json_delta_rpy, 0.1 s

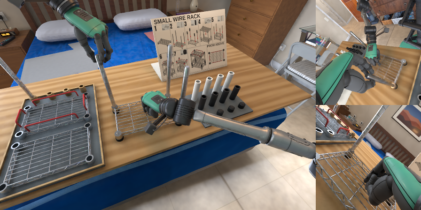R 524 98 233, 28 28 -92, 64 66 40, 0, tips 21 44 80, 17 51 125, 6 44 74, -10 40 66, -22 38 60. L 545 239 446, -1 0 -100, 21 98 0, 14, tips 15 -31 125, 24 -58 125, 6 -60 126, -10 -43 57, -22 -41 51. Base. Head 6 39. Camera 142 8 684, 68 8 -73, 10 -100 -1

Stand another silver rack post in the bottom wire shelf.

{"left": {"position": {"x": -0.5, "y": -0.6, "z": -0.3}, "rotation": {"roll": 0.2, "pitch": 0.0, "yaw": 11.2}, "grip": 0.27, "thumb": {"thumb_x": -1.0, "thumb_y": 3.4, "thumb_z": 0.0}, "index": {"index_x": 0.0, "index_y": -4.0, "index_z": -0.1}, "middle": {"middle_x": 0.0, "middle_y": -2.1, "middle_z": 0.0}, "ring": {"ring_x": 0.1, "ring_y": 0.1, "ring_z": 1.6}, "little": {"little_x": 1.0, "little_y": 1.0, "little_z": 2.0}}}
